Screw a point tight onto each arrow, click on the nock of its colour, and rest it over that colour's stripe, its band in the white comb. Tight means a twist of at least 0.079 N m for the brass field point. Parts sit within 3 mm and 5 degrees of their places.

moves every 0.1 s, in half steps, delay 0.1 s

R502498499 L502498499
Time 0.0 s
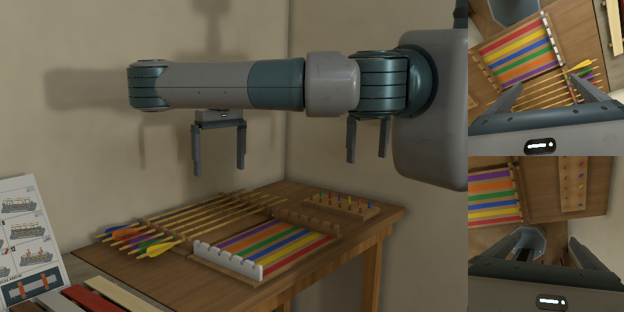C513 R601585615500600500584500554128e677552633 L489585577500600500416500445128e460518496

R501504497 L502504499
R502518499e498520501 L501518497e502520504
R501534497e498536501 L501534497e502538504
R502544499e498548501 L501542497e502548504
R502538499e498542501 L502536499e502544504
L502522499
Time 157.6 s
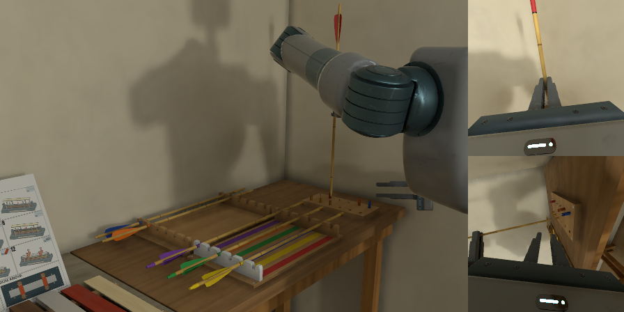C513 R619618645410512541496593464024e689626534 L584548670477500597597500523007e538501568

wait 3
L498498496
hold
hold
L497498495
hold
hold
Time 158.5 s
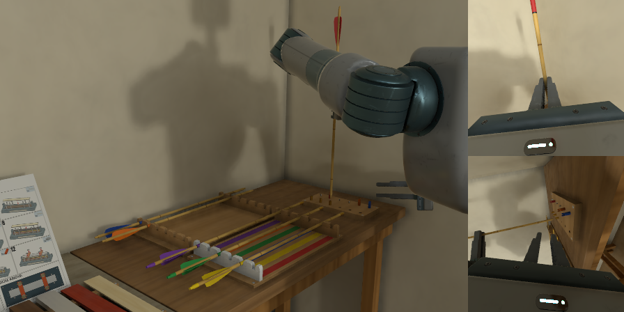C513 R620618645410512541496593464024e689626534 L584550670477500597597500523007e538502568

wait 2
L499498498
L500498500
L500504500
L499512498
L499516498
L498518496
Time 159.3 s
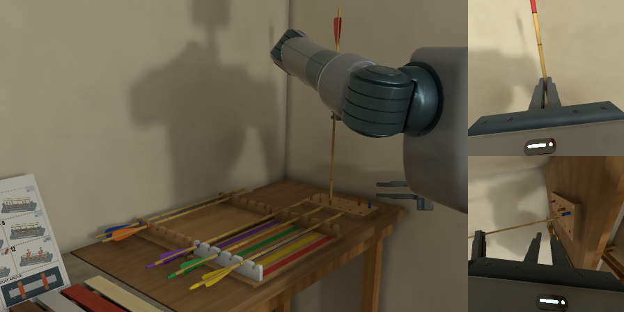C513 R620618645410512541496593464024e689626534 L584551670477500597597500523007e538503568

hold
L498506496
hold
hold
hold
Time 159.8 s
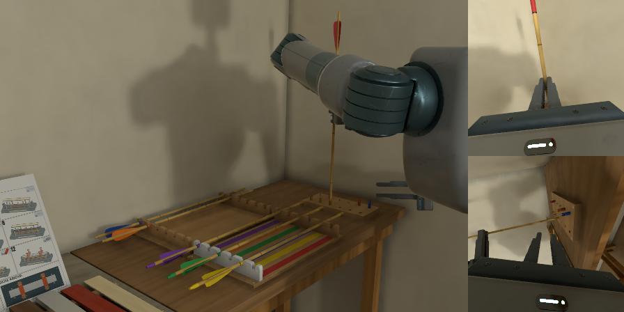C513 R620618645410512541496593464024e689626534 L584553670477500597597500523007e539505569

R501498497509498496500 L498504496
R503498496524496490500 L498508496
R506496495547492479500 L500510496501502502500
R508496494573490468500 L501508497501508502500
R512496492597488456500 L503506496500520500500
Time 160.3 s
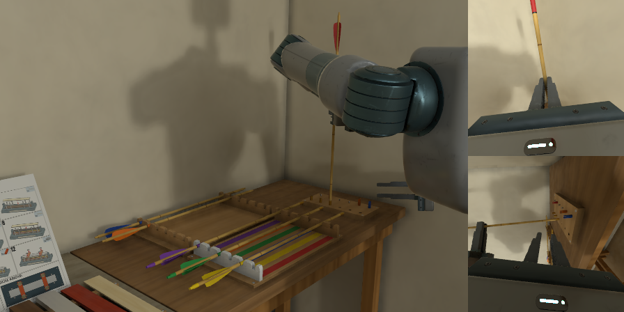C513 R620618645410512541504598479024e690626534 L584554670477500597597500523007e539506569

R513496491614486450500 L502506499500532500500
R513496491618484446500 L504506498500540500500e429504477
R512496492616484447500 L504506498500540500500e420512473
R510496493600486455500 L503506496498530501500
R508496494581488464500 L500504496498518501500
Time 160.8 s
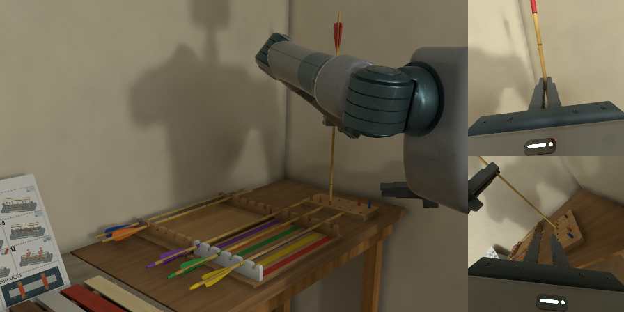C513 R623618643410512541535577554024e696625533 L585554670499499600600500501007e529506566

R506498495551492477500 L500492496
R504498496530496488500 L500478496
L497456495497500499500
L488436488500494496500
R498496496 L463432471503478487500
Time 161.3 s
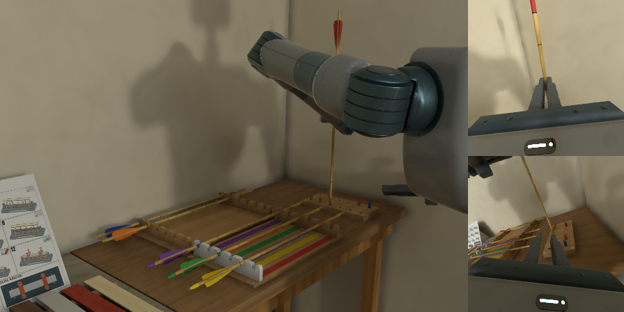C513 R624618643410512541541552575024e699625532 L585551670504500600600500496007e524504564

L430442450502458477500
L384454424497430459500e488494493
L344464401490408445500e487488491
R498494496504498498500 L314482382478394433500e474486484
R496490491511496495500 L305502371468392427500e452498475
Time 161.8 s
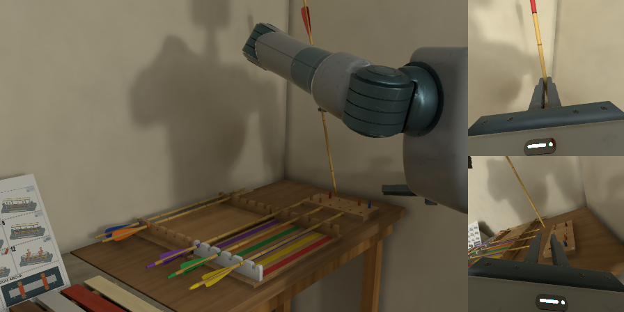C513 R624618643410512541541552575024e698625532 L565541658466507594591477535007e520499561

R491478482530490488500e501498506 L305530367456398419500e425514461
R485466470553480480500e507496510 L310558364449408416500e402524446
R479450457582470473500 L327586363445420411500e390506427
R472436444607460467500 L348608359443432408500e381518414
R471426436624456467500 L378628357442444406500e377544405
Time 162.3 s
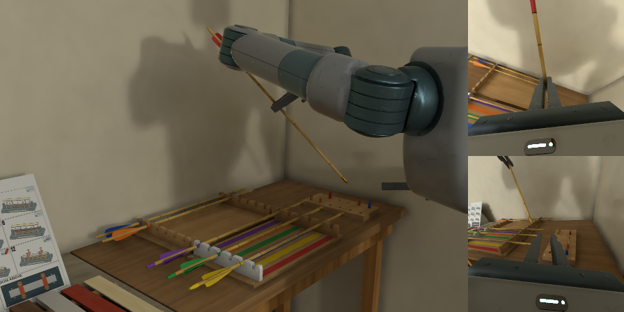C513 R622613639407511535537527589024e700624533 L531548635436556552536462585007e504500552

R468422431632452470500 L406642355444454405500e376582399
R470420430637452475500 L438652357447464406500e391602402
R468420431640450480500 L464650359450472409500
R470422430640452486500 L492632377456482421500
R473422431640452493500 L508604400465488435500
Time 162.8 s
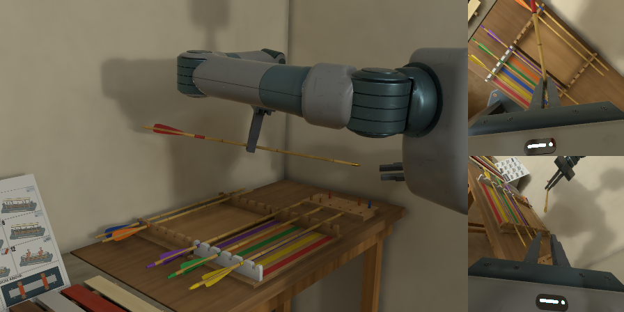C513 R615597625401510511501431572024e704622541 L511580604485599501488498599007e480514532

R475424432639454500500e484484548 L515570430476494456500
R477426436633456508500 L514540457485496474500
R479434444617462511500 L510518479
R483446453596468513500 L505506491
R488462468565478510500 L501500497499500498500
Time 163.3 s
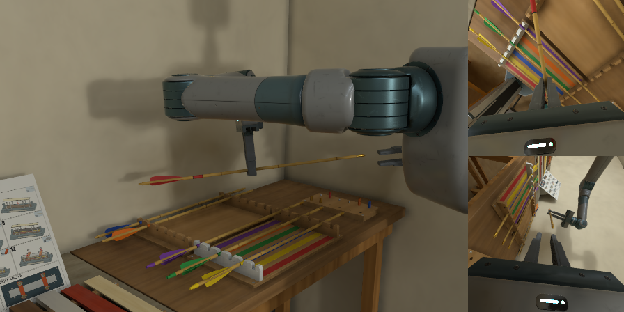C513 R610583613401510491490401494024e703619550 L513592593511598486485515598007e474526523

R494476479539486507500 L501498497
hold
hold
hold
R502498499500500500500
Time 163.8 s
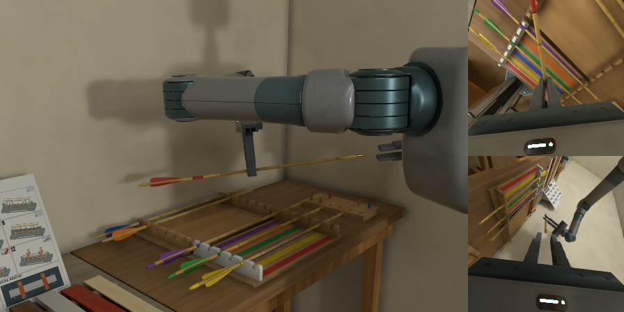C513 R608578609402510484497407463024e701618554 L513592593512598486485516598007e474527523

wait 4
L502498499
hold
hold
R488500495 L502498499
R474502493
R448504490
R431506487
R424506486 L501498497
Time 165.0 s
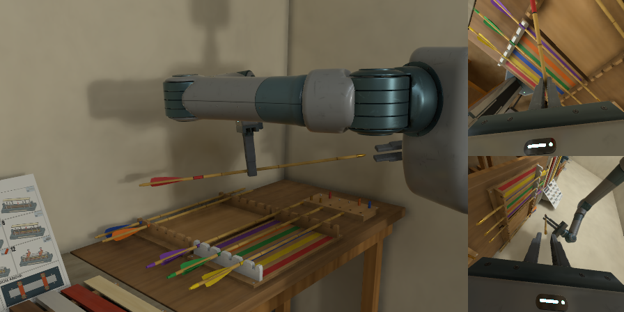C513 R605579609402510484497407463024e699619554 L513592593512598486485516598007e474527523

R428504486e445510503
R451502491e459506503
R472500494502500499476
hold
hold
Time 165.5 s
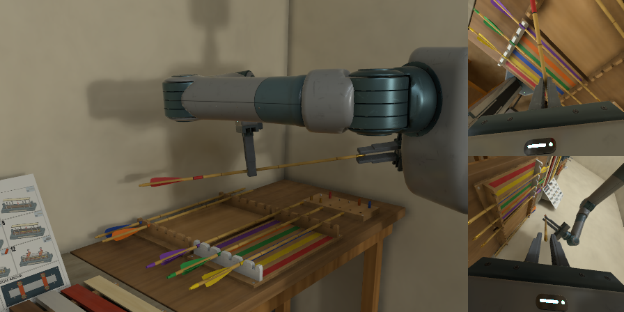C513 R592580607402510484497407463008e690620554 L513592593512598486485516598007e474527523

hold
R499500498493502499500
R498500496454506492500 L504498498503500501500
R498500496408510485500 L504498500507500501500
R498498496373512478500e500498504 L504498500512500501500
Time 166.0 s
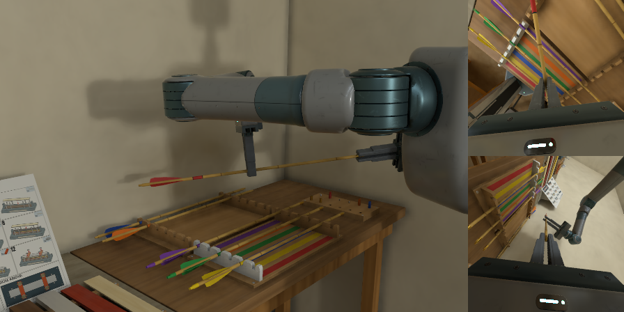C513 R592580607402510484494403474009e690620554 L513592593512598486485515598007e474527523

R498498496358514474500 L504498500517498503500
R498498496353514474500 L503498501523498502500
R498498496351514474500e503498505 L504498503529498504500
R500500496351516474500 L504498503534498505500
R501498497351516474500 L504496504536498505500
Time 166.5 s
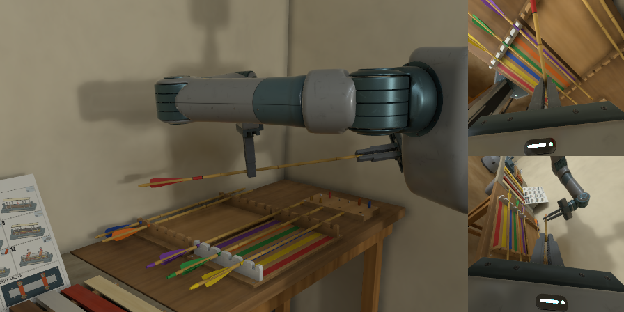C513 R592580607402510484482421559009e691620555 L512592593510600498484503599007e470527517

R501498497352514475500e503498505 L504496504537498506500
R499498498352514475500 L504496504536498505500
R499498498352514475500e500498504 L504496504536498505500
R499498498351514474500 L504496504538498504500
R500498496351514474500e504496503 L504496503538498504500
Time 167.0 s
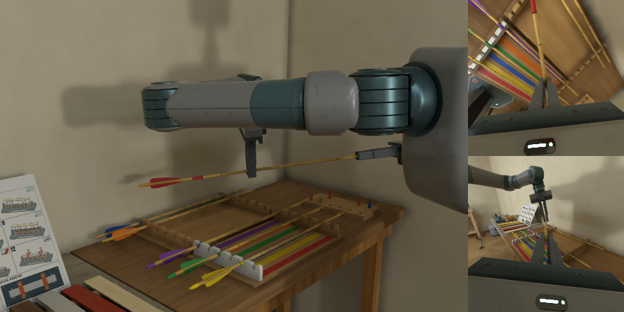C513 R592580607402510484485514598009e693619555 L512592595505597523482478596007e465529506

R500498496351514474500 L504496503538498504500
R500498496352516475500 L504494503537498506500
R499500498352516475500e506498504 L504494503537498506500
R501500497352516475500 L504494503537498506500
R499500498352514475500 L504494504538498505500
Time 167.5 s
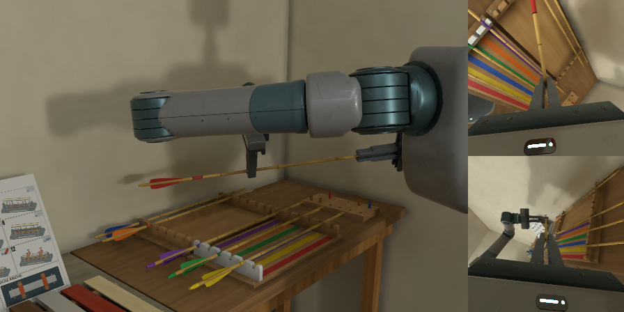C513 R592580607402510484505596527009e695618556 L512592596499587549481451585007e462533495

R499498498352514475500e505496506 L504494504538498504500
R499498498352514475500 L504494503536498505500
R499498498351516474500 L504494503536498505500
R501498497351516474500e509496505 L505494502531500505500
R501498497352516475500 L505494502527500505500
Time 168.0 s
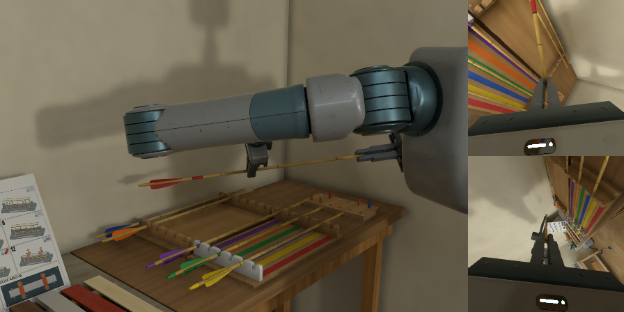C513 R592580607402510484518576438009e697617557 L512591596495573568481433572007e461539486

R501498497352516475500 L504494500520500504500
R499500498354514476500 L504496500514500502500e498506487
R499500498388510482500 L504498500509502500500
R499500498434506488500
hold
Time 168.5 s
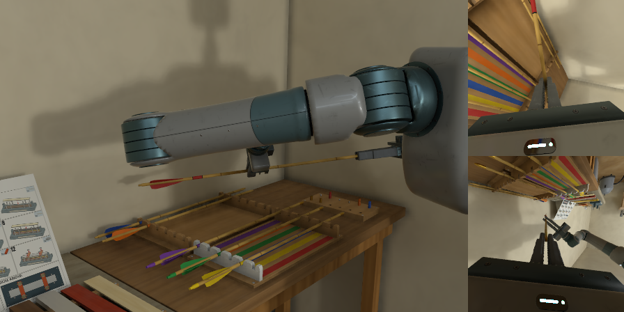C513 R592580607402510484514480403009e700616558 L512591597493563577482423561007e460543482

hold
hold
hold
R501498497500500500511
hold
hold
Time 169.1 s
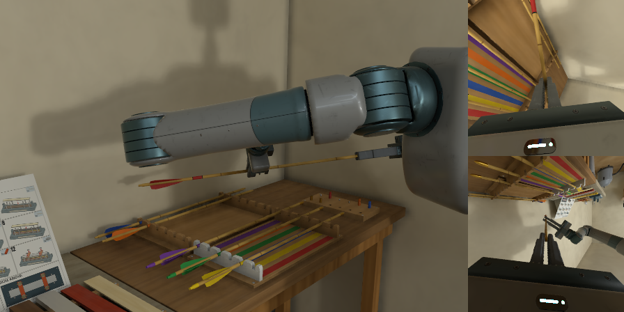C513 R591580607402510484513473405019e701616558 L512591597493563578482423561007e460543481

R502498499 L501498497
R502498499518498505500
R502498499559494511500e487504495 L501498497496500500500
R502498499603490518500 L501498497493500499500
R502498499632488524500 L501498497486500498500
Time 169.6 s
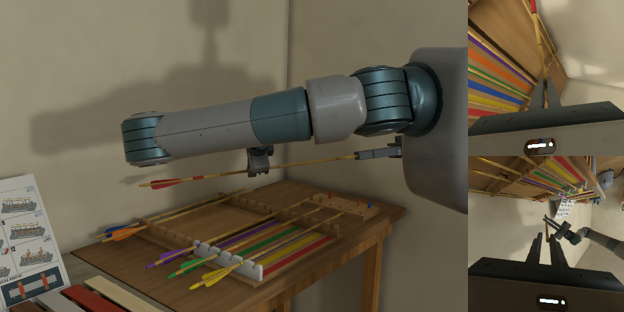C513 R591580607402510484515483403020e700616558 L512591597494563578482423561007e460542481

R503500496644486525500e482508495 L503500496480502496500
R503500496647484526500 L503500496471502496500
R504498498647484526500 L503502496466504495500
R502498499647484526500 L504502494462504495500
R502498499647486527500e483504497 L504502494461504493500
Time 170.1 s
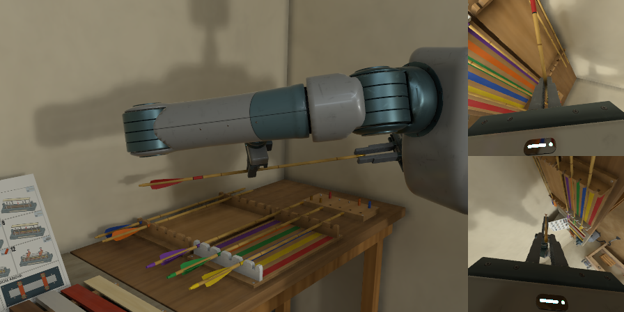C513 R591580607402510484518573434020e697618557 L512591596496574567482433572007e460538486

R502498499649486526500 L503500492459504494500
R501498497649486526500e479506495 L504500494458504492500
R502498499648486525500 L504498494459504494500
R502498499647486526500 L505500493459504494500
R504498498647486526500e487502500 L505500493459504494500
